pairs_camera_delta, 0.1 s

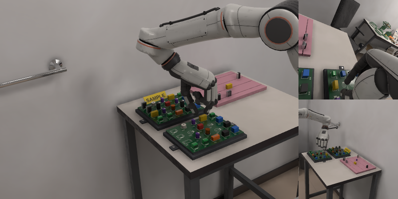R 174 34 1212, 13 90 42, 99 -7 -15, 3, tips 21 49 176, 22 85 178, 9 62 106, -14 57 94, -30 55 85. Base. Camera 654, -8 -89 -44

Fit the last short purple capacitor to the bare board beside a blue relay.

position x=+12 y=-21 z=+40 rotation rx=-0.5 ry=-16.6 rz=-8.3 grip=+1 thumb thumb_x=+0 thumb_y=+0 thumb_z=+0 index index_x=+0 index_y=+1 index_z=+0 middle middle_x=+0 middle_y=+0 middle_z=+0 ring ring_x=+0 ring_y=+0 ring_z=+0 little little_x=+0 little_y=+0 little_z=+0 | base forward=+0 left=+0 turn_left=+0.0
